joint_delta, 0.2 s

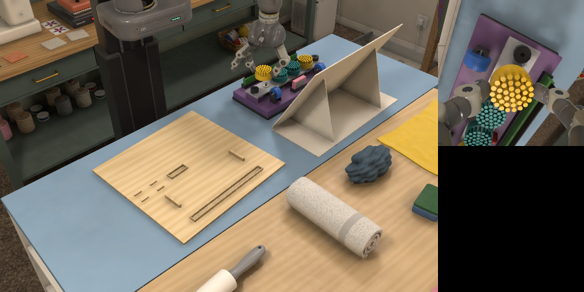R joints -79 55 -69 111 -100 -75 -27, 492 226 994, -5 -3 -100, -86 -50 6, 47, tips 0 -37 175, 30 94 176, 0 34 178, -30 94 176. Torso joints 848. Base. Camera 1562 -632 1808, -65 41 -64, 56 83 -4

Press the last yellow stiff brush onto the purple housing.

R497508518489504503508485t500516496i500500500m500475493r500500500 B500500500
